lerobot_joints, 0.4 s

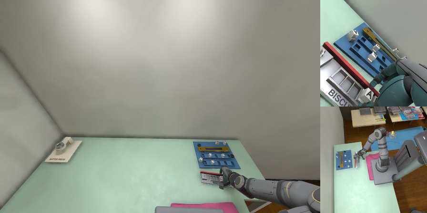R joints 90 38 40 138 -26 -16 -27, 343 -194 840, 3 -1 -100, 99 -14 3, 21, tips 13 16 105, 13 62 106, 6 36 62. Torso joints 588. Base. Camera 27 161 1576, 81 3 -58, 3 -100 0
{"j1.pos": 89.7, "j2.pos": 37.8, "j3.pos": 40.1, "j4.pos": 138.5, "j5.pos": -25.9, "j6.pos": -15.6, "j7.pos": -26.9, "grip.pos": 26, "thumb_x.pos": 12.6, "thumb_y.pos": 15.6, "thumb_z.pos": 104.7, "index_x.pos": 13.0, "index_y.pos": 62.0, "index_z.pos": 105.7, "middle_x.pos": 5.7, "middle_y.pos": 36.2, "middle_z.pos": 62.0, "t1.pos": 587.6, "forward.pos": 0.0, "left.pos": 0.0, "turn_left.pos": 0.0}

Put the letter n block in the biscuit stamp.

{"j1.pos": 93.9, "j2.pos": 34.5, "j3.pos": 46.4, "j4.pos": 139.5, "j5.pos": -28.2, "j6.pos": -18.9, "j7.pos": -25.3, "grip.pos": 26, "thumb_x.pos": 12.8, "thumb_y.pos": 15.4, "thumb_z.pos": 104.6, "index_x.pos": 13.4, "index_y.pos": 62.4, "index_z.pos": 105.7, "middle_x.pos": 5.7, "middle_y.pos": 37.0, "middle_z.pos": 61.3, "t1.pos": 587.5, "forward.pos": 0.2, "left.pos": -0.1, "turn_left.pos": 0.0}
